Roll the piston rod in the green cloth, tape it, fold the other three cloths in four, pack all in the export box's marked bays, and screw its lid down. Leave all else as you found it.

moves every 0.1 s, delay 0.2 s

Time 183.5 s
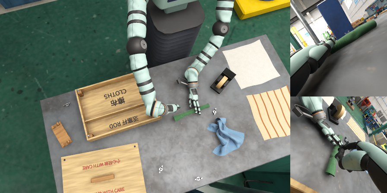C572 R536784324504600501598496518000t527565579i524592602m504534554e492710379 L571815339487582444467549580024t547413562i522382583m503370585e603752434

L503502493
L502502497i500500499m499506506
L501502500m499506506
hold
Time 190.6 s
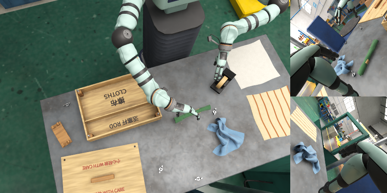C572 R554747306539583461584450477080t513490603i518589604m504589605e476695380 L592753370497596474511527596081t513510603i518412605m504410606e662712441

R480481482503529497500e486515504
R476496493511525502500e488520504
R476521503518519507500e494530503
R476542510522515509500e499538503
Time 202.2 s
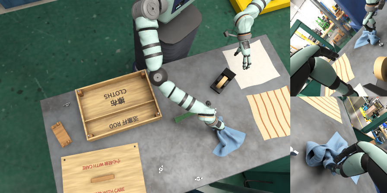C572 R597792305500600500591500459000t513537604i518549604m503539604e516735354 L626753385508596475471527592081t513510603i518412605m504410606e660712478

hold
hold
hold
R495493500499500499500
R491488498498501498500
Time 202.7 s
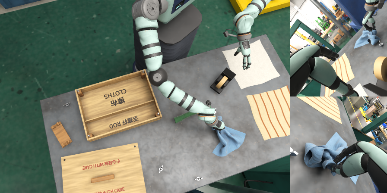C572 R598792305500600500591500459000t513537604i518549604m503539604e516735354 L626753385508596475471527592081t513510603i518412605m504410606e660712478

R486482495498502496500
R483477493498503495500
R481476494498504496500
R481476495498504496500e475490495
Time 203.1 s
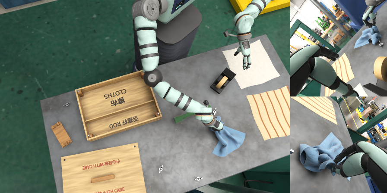C572 R592785302505600497590494457000t513537604i518549604m503539604e507734352 L626753385508596475471527592081t513510603i518412605m504410606e660712478

R481476495497503495500
R482475496497503494500
R481475498497504494500
R481475498497504494500
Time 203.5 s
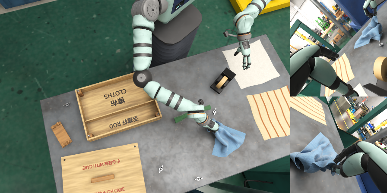C572 R584775299513599492587485452000t513537604i518549604m503539604e495730350 L626753385508596475471527592081t513510603i518412605m504410606e660712478

R481475498496504494500
R481475498496504495500
R481475499496503495500
R482475499496503494500
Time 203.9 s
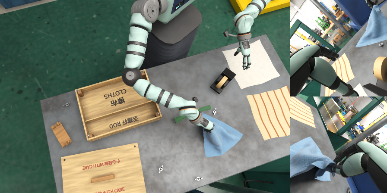C572 R576764298520597486582475448000t513537604i518549604m503539604e484726351 L626753385508596475471527592081t513510603i518412605m504410606e660712478

R482476499497504494500
R482477499497504494500
R487481499497503496500
R492488500498501498500
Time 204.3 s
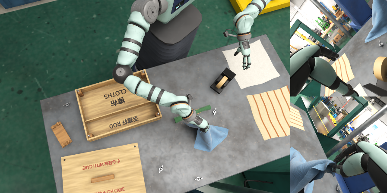C572 R568754296528594480576465445000t513537604i518549604m503539604e473722353 L626753385508596475471527592081t513510603i518412605m504410606e660712478

R497494501
R500497501500500499500
hold
R500498502
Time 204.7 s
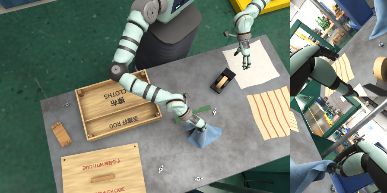C572 R566751296530593478574463445000t513537604i518550604m503539604e471720354 L626753385508596475471527592081t513510603i518412605m504410606e660712478

hold
hold
hold
hold
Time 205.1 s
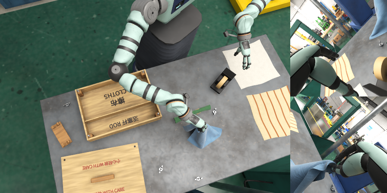C572 R566751296530593478574462445000t513537604i518550604m503539604e471720354 L626753385508596475471527592081t513510603i518412605m504410606e660712478

hold
hold
hold
hold
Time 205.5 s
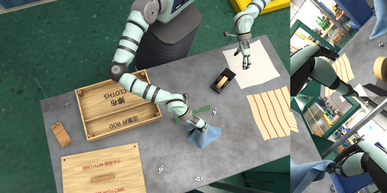C572 R566751296530593478574462445000t513537604i518550604m503539604e471720354 L626753385508596475471527592081t513510603i518412605m504410606e660712478

hold
hold
hold
hold
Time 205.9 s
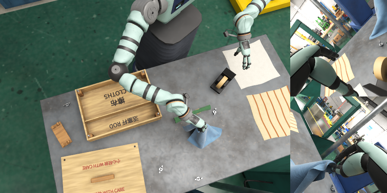C572 R566751296530593478574462445000t513537604i518550604m503539604e471720354 L626753385508596475471527592081t513510603i518412605m504410606e660712478

hold
hold
R500497502 L500499503i500501500
R499490503498502498500 L500500507497500499500t500495501i500506501m500506500
R499482504496503496500 L499502512493500498500t500489501i500512500m500512499
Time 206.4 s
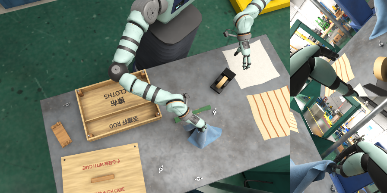C572 R566751296530593478574462445000t513537604i518550604m503539604e471720354 L626753385508596475471527592081t513510603i518412605m504410606e660712479

R498473506494504493500 L499504519488500496500t500488501i500509500
R497465508492505491500 L499505524485500495500t500489500m500511500
R497463508491505490500 L499506526484500495500t500496500i500500499m500505500
R498464508490505490500 L498506526485500496500m500501500
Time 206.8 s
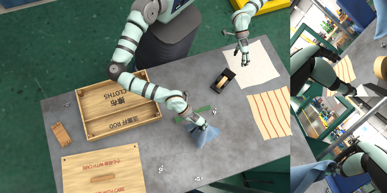C572 R566742297536588470568453444000t513537604i518550604m503539604e467720355 L626755390512592462472539588064t513500605i518424606m504421605e661720488

R498464509490505490500 L499506523486500496500t500495500i500504500m500502500
R497464511490506490500 L499506519488500496500t500497500i500502500e495517526
R496465515490506490500 L499504513492500497500m500501500e497510516
R494467518489506490500 L499501507495500499500t500494500i500504500m500503500e498505508
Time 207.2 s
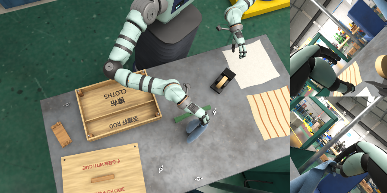C572 R565726300546577455555436447000t513537604i518550604m503539604e464725358 L625758400518581444476559577057t513495605i518426605m504425605e659730502

R494468520489506490500 L500500504t500501500i500501500m499501500
R494469520489506490500 Lt500501500
R495477516492505493500
R497485511495503496500 Li500499500
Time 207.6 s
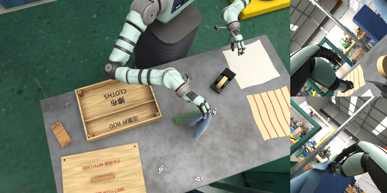C572 R563712307552561439540421454000t513537603i518550604m503539604e465735362 L625758402519576439477564573052t513492605i517428605m504427605e659731504

R499493506497501498500
hold
hold
hold
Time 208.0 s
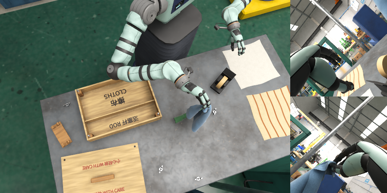C572 R561706310552553433533415458000t513537603i518550604m503539604e466737362 L625759402519577439477564573054t513494605i518427605m503427605e659731504

hold
hold
hold
R502498501 B500500499
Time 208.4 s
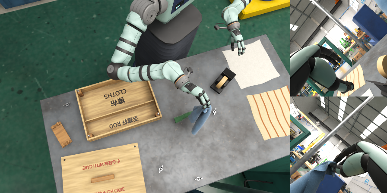C572 R561706310552553434533415458000t513537603i518550604m503539604e466738363 L625759402519577439477564573054t513494605i518427605m503427605e659731504

R504498501 B499500498
R507498502500499499500 B498499495
R509498502500498499500 B498499493
R511498502500498500500 B497498491
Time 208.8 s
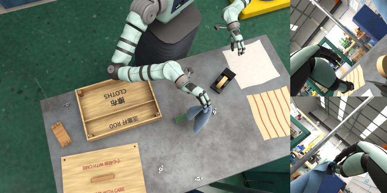C572 R562706310552553433533415458000t513537603i518550604m503539604e467738363 L625759402519577439477564573054t513494605i518427605m503427605e658731503

R515498502500498500500 B496498490
R517498501500497500500 B496498488
R520498501500497500500 B496498486
R523498502500497500500 B495497484
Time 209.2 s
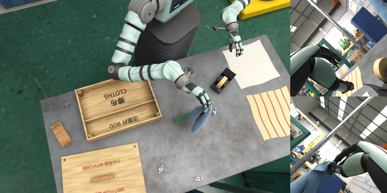C572 R562706310553553434533415458000t513537603i518550604m503539604e467738363 L621759400517577438479564574054t513494605i518427605m503427605e658731500

R524498502500497500500 B494497483
R525498503499496500500 B493497481
R527498503499495500500 B493497480
R529498503500495500500 B493497479
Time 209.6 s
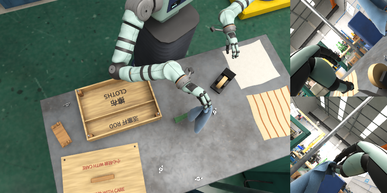C572 R562706310552553434533415458000t513537603i518550604m503539604e468739364 L616759397514577437483564575054t513494605i518427605m503427605e657731495

R531498502500496500500 B493497479
R532499502500496499500e525497492 B492496478
R533498502500495499500e524496492 B492496477
R532497502500495500500 B492496476
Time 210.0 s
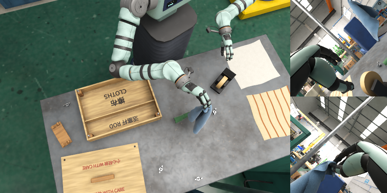C572 R562706310552553433533415458000t513537603i518550604m503539604e469739367 L607759394510577437488564576054t513494605i518427605m503427605e655731488

R532498503500495500500 B492496476
R533498503500495500500 L499498501 B492496476
R534498502500495500500 B492497477
R533498502500495500500 B492497477
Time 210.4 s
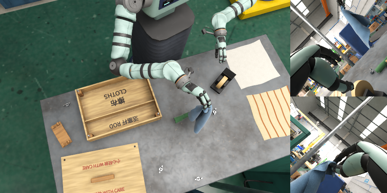C572 R562706310553553434533415458000t513538603i518550604m503539604e469737370 L598759390505577436493564576054t513494605i518427605m503427605e652731481

R532498503500495500500 B492496477
R531498503500495500500 B493496478
R529498502500496499500 B493496479
R528499502500496499500 B493497480
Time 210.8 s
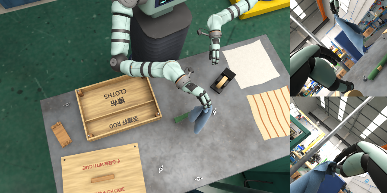C572 R562706310552554434533416458000t513538603i518550604m503539604e470736374 L589759388501577436499564577054t513494605i518427605m503427605e650731475

R526498502499496500500 B493497481
R525498502499496500500e517491496 B494497482
R523498502500497500500 B495497483
R520498502500497500500 B495498485
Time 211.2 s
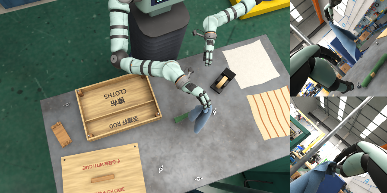C572 R562706310553553433533415459000t513538603i518550604m503539604e470733378 L581758386497577436503564577054t513494605i518427605m503427605e647731469

R518499501500497500500 B495498487
R516499502500498500500 B496498488
R513498502500498500500 B497498490
R510498501500498500500 B497499492
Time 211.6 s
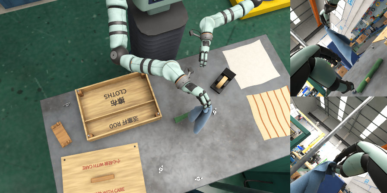C572 R562706310553553433533415458000t513538603i518550604m503539604e471731381 L575759385494577436507564576054t513494605i518427605m503427605e645731465

R507498501 B498499494
R504498502 B499499496
R502498501
hold
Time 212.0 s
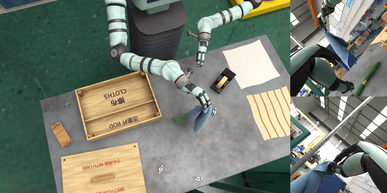C572 R562706310552553433533415458000t513538603i518550604m503539604e471730382 L572758385492577436509564576054t513494605i518427605m503427605e643731464

hold
hold
hold
hold
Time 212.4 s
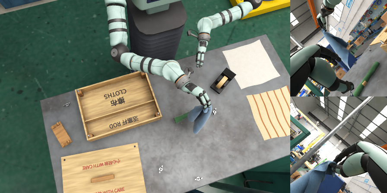C572 R562706310552553433533415458000t513538603i518550604m503539604e471730382 L572759385492577436509564576054t513494605i518427605m503427605e643731464

hold
hold
hold
hold
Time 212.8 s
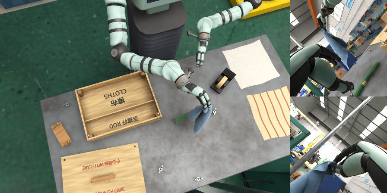C572 R562706310552553433533415458000t513538603i518550604m503539604e471730382 L572758385492577436509564576054t513494605i518427605m503427605e643731464

hold
hold
hold
hold
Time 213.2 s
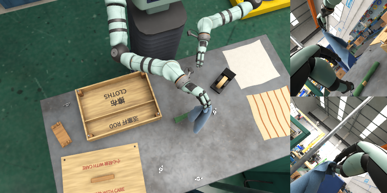C572 R562706310552553433533415458000t513538603i518550604m503539604e471730382 L572758385492577436509564576054t513494605i518427605m503427605e643731464

hold
hold
hold
hold
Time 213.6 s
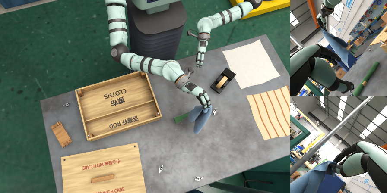C572 R562706310552553433533415458000t513538603i518550604m503539604e471730382 L572758385492577436509564576054t513494605i518427605m503427605e643731464

hold
hold
R499498504500501500500 L498497499499499503500t500496500i500504500m500504500
R498498507500503500500 L497496496498498507500t500490500i500509500m500510500
R497498511500505500500 L495495493497497510500t500498500i500501500m500501500
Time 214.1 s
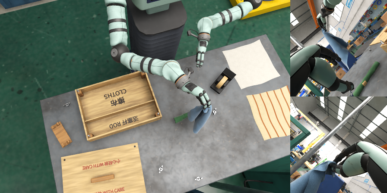C572 R562706311551553433532415458000t513538603i518550604m503539604e471731383 L571758384490576435506565576051t513493605i518429606m503429605e643732464

R496499513500506500500 L494493491497497513500t500493500i500503500m500502500
R496499513500506500500 L493494491497497514500t500498500i500503500m500503500
R496498513499507500500 L493494491496496514500t500496500e490515498
R496498514500507500500 L493493491496496515500t500496500i500505500m500505500e489516497
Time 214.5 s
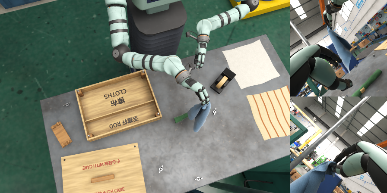C572 R560706315546553429529415455000t513538603i518550604m503539604e473736385 L569756380481571432492568573042t513487605i518433606m503432605e640737464

R495498514500506500500 L492493490496496515500t500498500i500502500m500501500e488517498
R496499513500506500500 L492494490496496514500t500493499i500505499m500502499e487518498
R496498513500507500500 L493494491496496514500t500499500i500502500m500501500e486517498
R496499514500507500500 L493494491496496515500t500496499i500504499m500503499e486517498
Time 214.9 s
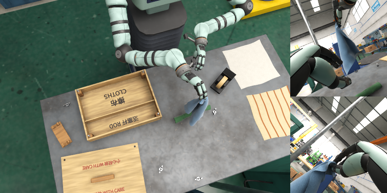C572 R559706320539553425525415453000t513538603i518550604m503539604e476740388 L566754375470561427472568568034t513483605i517437605m503436605e635745463

R496498514500507500500 L493493491496496514500t500502500i500499500m500501500
R496498513499506500500 L493494491496496514500
R496498513499506500500 L492494490496496515500
R496498513500507500500e508505505 L492494490496496515500
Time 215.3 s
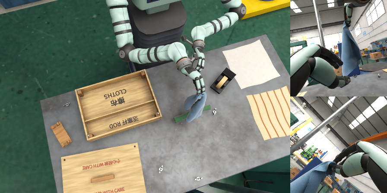C572 R557706326531553421520415451000t513538603i518550604m503539604e480745391 L563751370462549421453563562031t513482604i517439605m503438605e628752462

R496498513500507500500e506502503 L492494491496496514500
R496498513500506500500e505502502 L492494491497496514500
R497499514500506500500e505502503 L492494491496497514500
R496499514500507500500e506501503 L492494491496497514500
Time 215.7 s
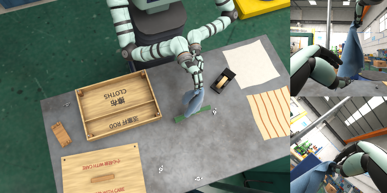C572 R555706331523553418515415449000t513538603i518550604m503539604e482747393 L559749366458536417437554555032t513483604i517438605m503438605e620759461

R496498513500507500500e506500502 L493494491497496514500
R497499510500505500500e504500501 L494496494498497511500e477514501
R498498506e501498499 L496496496498498506500e482511503
R499498504500501500500e500498499 L498498499499499503500
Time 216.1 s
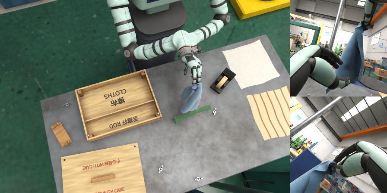C572 R553706336516553417510415448000t513538603i518550604m503539604e485747395 L556747361456523413424543550032t513483604i517438605m503438605e610765460

hold
hold
hold
L499498501
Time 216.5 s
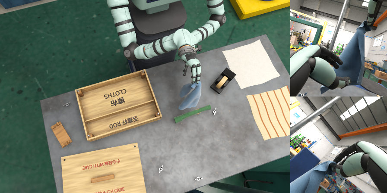C572 R553706337515553416510415448000t513538603i518550604m503539604e485747394 L556746361456521413423541549032t513483604i517438605m503438605e608766460

R499498501
R498498501 L498498501
R498498501 L498498501
hold
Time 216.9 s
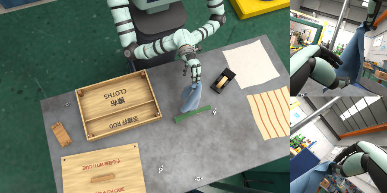C572 R553706337515553416510415448000t513538603i518550604m503539604e484747394 L556746361456521413423541549032t513483604i517438605m503438605e608766460

hold
hold
hold
hold
